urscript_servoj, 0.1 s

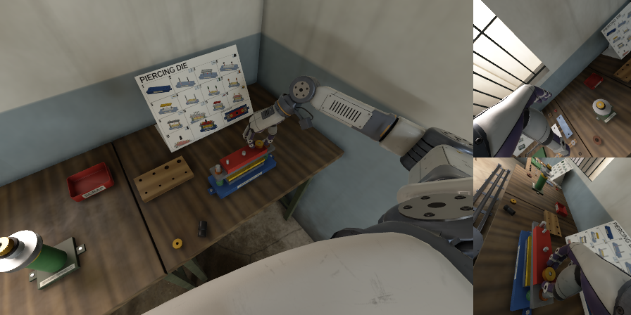R joints 34 61 -39 99 94 -66 -51, 501 -286 989, 2 1 -100, 33 95 2, 32, tips 15 23 124, 24 70 126, 7 70 125, -10 40 66, -22 39 59. L joints -1 86 58 103 92 -110 11, 358 514 1380, 0 0 -100, -100 0 0, 96, tips 15 12 123, 21 -106 124, 4 -106 125, -13 -107 122, -28 -104 102. Torso joints 812. Base. Head -24 53. Camera 118 -30 1514, 55 -24 -80, -41 -91 0
servoj([0.5919, 1.0624, -0.6727, 1.7313, 1.6401, -1.1516, -0.8821]) # right
rq_move(170) # right
set_thumb([0.015, 0.023, 0.124]) # right
set_index([0.024, 0.070, 0.126]) # right
set_middle([0.007, 0.070, 0.125]) # right
set_ring([-0.010, 0.040, 0.066]) # right
set_little([-0.022, 0.039, 0.059]) # right
servoj([-0.0113, 1.5066, 1.0055, 1.7998, 1.6003, -1.9207, 0.1854]) # left
rq_move(0) # left
set_thumb([0.015, 0.012, 0.123]) # left
set_index([0.021, -0.106, 0.124]) # left
set_middle([0.004, -0.106, 0.125]) # left
set_ring([-0.013, -0.107, 0.122]) # left
set_little([-0.028, -0.104, 0.102]) # left
set_torso([0.812])
set_base([0.000, 0.000, 0.0000])
set_head([-0.4200, 0.9295])

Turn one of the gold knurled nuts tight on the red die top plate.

servoj([0.5925, 1.0596, -0.6733, 1.7259, 1.6392, -1.1521, -0.8852]) # right
set_thumb([0.015, 0.023, 0.125]) # right
set_little([-0.021, 0.039, 0.059]) # right
set_base([0.000, 0.000, -0.0004])
